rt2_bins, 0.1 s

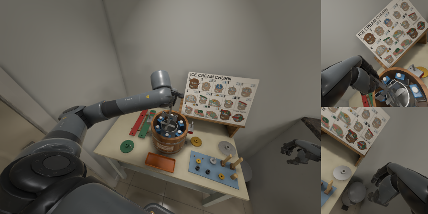R 537 -409 264, 1 0 -100, 100 -1 1, 26, tips 16 25 123, 25 68 125, 6 68 125, -13 40 66. L 571 156 349, 1 0 -100, -100 5 -1, 0, tips 16 -37 123, 24 -57 126, 6 -50 122, -14 -43 56. Base. Camera 127 33 747, 68 29 -67, 39 -92 0

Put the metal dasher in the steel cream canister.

0 128 128 128 128 128 128 185 128 128 128 128 128 128 128 128 128 128 128 128 128 128 128 125 121 133 255 128 128 128 128 129 127 128 128 128 128 128 128 128 128 128
